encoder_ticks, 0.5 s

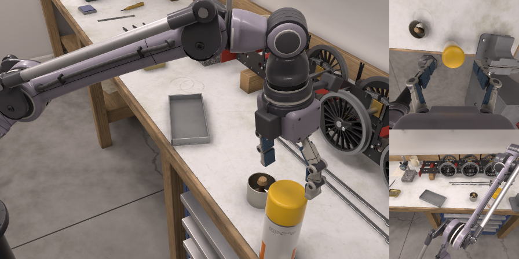R joints 36 50 68 1 82 -41, 517 -373 217, 12 -7 -99, 8 -99 8, 86. Camera 179 -702 654, 37 70 -61, 88 -47 -2
2458,2611,2820,2054,2980,1581,86

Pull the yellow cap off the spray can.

2457,2637,2834,2052,2997,1589,86
